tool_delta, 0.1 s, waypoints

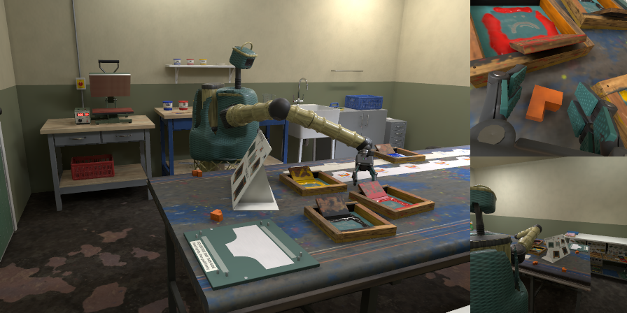R 636 554 1643, -18 63 -76, -97 -1 22, 73. Base. Camera 597, 0 26 97, 100 -1 0

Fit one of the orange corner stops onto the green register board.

R498501511500500500500 B500500500
